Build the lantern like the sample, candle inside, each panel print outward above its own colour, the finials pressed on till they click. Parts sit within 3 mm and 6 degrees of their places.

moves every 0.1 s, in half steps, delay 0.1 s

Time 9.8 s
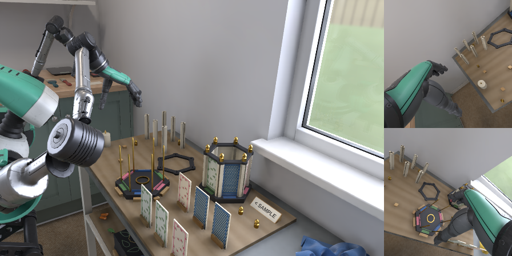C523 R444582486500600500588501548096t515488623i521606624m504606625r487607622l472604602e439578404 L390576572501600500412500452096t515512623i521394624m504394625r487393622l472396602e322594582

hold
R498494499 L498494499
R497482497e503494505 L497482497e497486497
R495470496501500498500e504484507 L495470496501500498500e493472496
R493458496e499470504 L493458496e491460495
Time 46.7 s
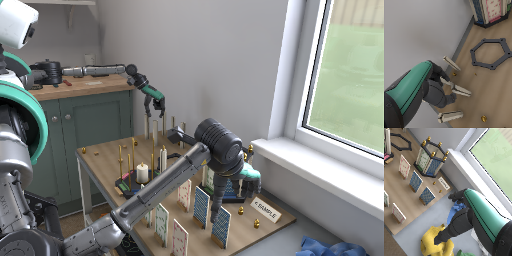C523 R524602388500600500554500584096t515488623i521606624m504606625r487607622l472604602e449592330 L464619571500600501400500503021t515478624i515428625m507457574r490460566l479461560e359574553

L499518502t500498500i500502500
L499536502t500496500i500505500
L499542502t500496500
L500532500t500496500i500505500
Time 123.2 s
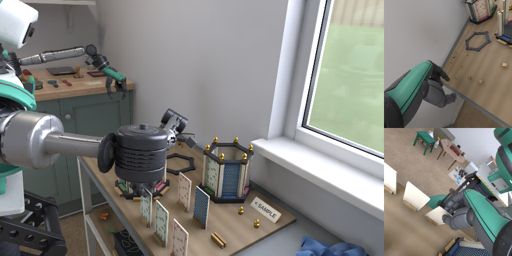C523 R473630434497600498425496434002t516540623i522556624m505557624r490540566l479539560e480568376 L420602576500600500400500499020t515478624i515428625m506457574r491460566l478461559e321566546

Rt502511496i499494498m499496499
Rm499495498
Rt501509497
Rm500495497
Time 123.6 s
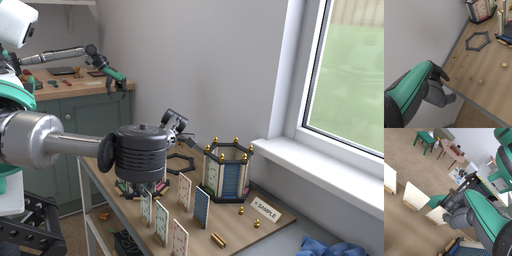C523 R473630434497600498425496434000t516542623i521556624m504555624r490540566l479539560e480568376 L420602576500600500400500499020t515478624i515428625m506457574r491460566l478461559e321566546

Rm500495497
Rm501495497
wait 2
R500490500
R500480500
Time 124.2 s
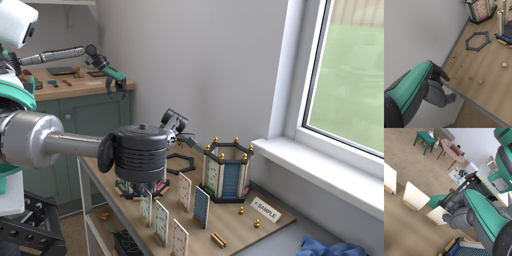C523 R473630434497600497425496434000t516541623i521556624m504554623r490540566l479539560e480568376 L420602576500600500400500499020t515478624i515428625m506457574r491460566l478461559e321566546

R499462502500504500500e501474498
R498448506500510500500e500458500
R500436515500524500500e499460498
R502434523500538500500e499472498
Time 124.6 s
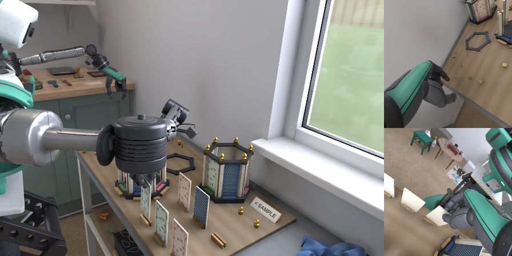C523 R473620436497600498419496441000t516541623i521556624m504554623r490540566l479539560e480561376 L420602576500600500400500499020t515478624i515428625m506457574r491460566l478461559e321566546

R503432534502552501500e498478493
R501432540502564501500e498476493
R502430544502568501500
R500434544501568502500
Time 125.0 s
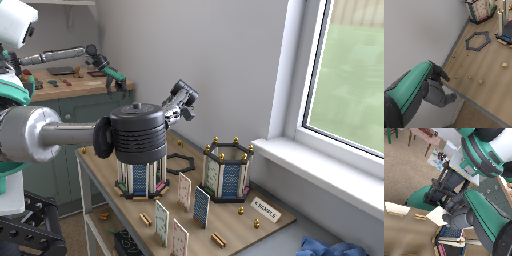C523 R473605444497600500402497480000t516541623i521556624m504554623r490540566l479539560e479556375 L420602576500600500400500499020t515478624i515428625m506457574r491460566l478461559e321566546

R500436544501570502500
R500442542502570501500
R500450542502568501500
R500458542502568501500
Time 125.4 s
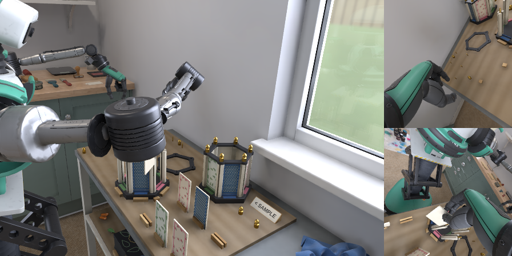C523 R474594452497600502403496524000t516541623i521556624m504554623r490540566l479539560e479554372 L420602576500600500400500499020t515478624i515428625m506457574r491460566l478461559e321566546

R502464544502570501500
R502472544501570498500e492478479
R500476544501568498500e491472481
R500482544502568499500e489470482
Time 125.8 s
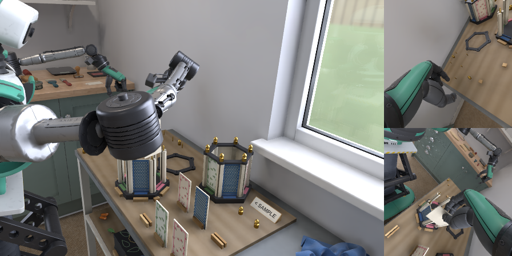C523 R474588462498600503427497568000t516541623i521556624m504554623r490540566l479539560e477551368 L420602576500600500400500499020t515478624i515428625m506457574r491460566l478461559e321566546

R500488544502568499500
R500494544502568499500
R500498544502568499500
R499500546502568499500e487452511
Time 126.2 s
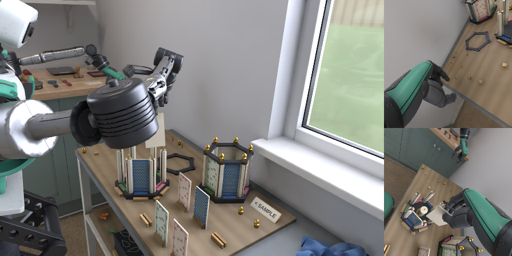C523 R474585471500600504468496595000t516541623i521556624m504554623r490540566l479539560e475545366 L420602576500600500400500499020t515478624i515428625m506457574r491460566l478461559e321566546

R499500546501568498500
R497500545501570498500
R497500545501570498500
R499502546501568498500
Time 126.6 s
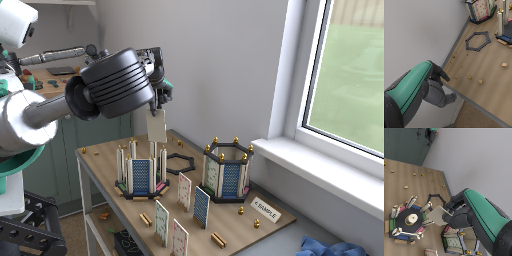C523 R474585482502600503524496597000t516541623i521556624m504554623r490540566l479539560e471530373 L420602576500600500400500499020t515478624i515428625m506457574r491460566l478461559e321566546

R499504546501568498500e470438575
R500504544501566498500e466444582
R500506537501558498500e468458576
R500510529500546500500
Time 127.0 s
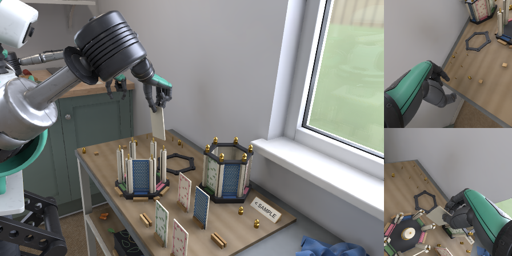C523 R475585490504600502561496579000t516541623i521556624m504554623r490540566l479539560e466521385 L420602576500600500400500499020t515478624i515428625m506457574r491460566l478461559e321566546

R499510518500530500500
R500510508500514500500
hold
hold
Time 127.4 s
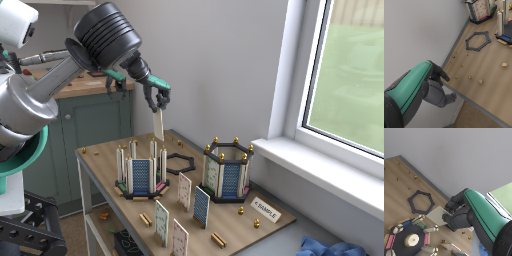C523 R475588493504600501575497566000t516541623i521556624m504554623r490540566l479539560e463519394 L420602576500600500400500499020t515478624i515428625m506457574r491460566l478461559e321566546

R500500500
hold
R500500500
R499500496502500501500
R500502492503498503500
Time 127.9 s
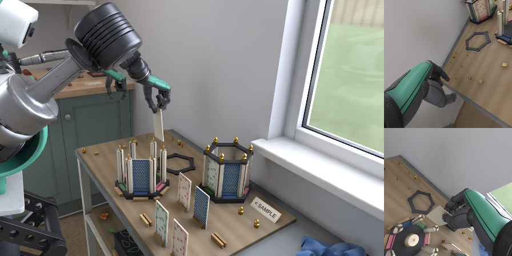C523 R475588493504600501575496566000t516541623i521556624m504554623r490540566l479539560e463519394 L420602576500600500400500499020t515478624i515428625m506457574r491460566l478461559e321566546

R503508488507494504500
R504512487507494504500
R503520490505496504500
R501524496
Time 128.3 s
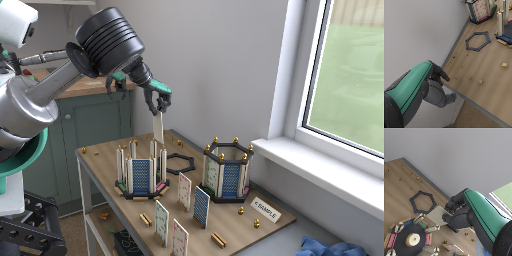C523 R475591491501600506573496568000t516541623i521556624m504554623r490540566l479539560e466521390 L420602576500600500400500499020t515478624i515428625m506457574r491460566l478461559e321566546

R498526499
R498520501
R498514499e498500506
R501510498e497496503
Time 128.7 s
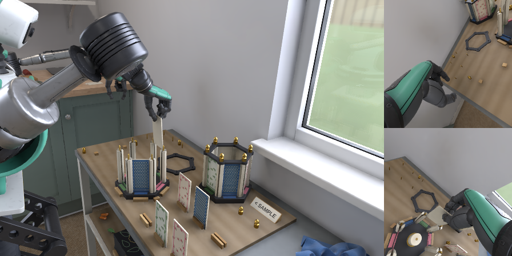C523 R475595491500600506573496569000t516541623i521556624m504554623r490540566l479539560e467522391 L420602576500600500400500499020t515478624i515428625m506457574r491460566l478461559e321566546

hold
hold
hold
hold
R501506502499500504500
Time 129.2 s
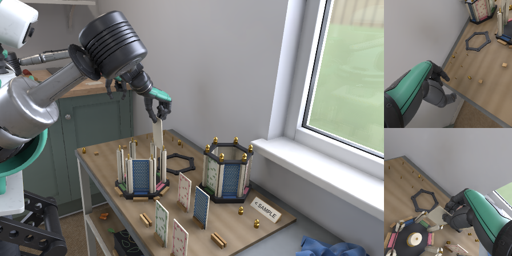C523 R475596491501600506573496569000t516541623i521556624m504554623r490540566l479539560e466522391 L420602576500600500400500499020t515478624i515428625m506457574r491460566l478461559e321566546

R505516506498500506500
R507534506496498507500
R505552504496498507500
R503568503
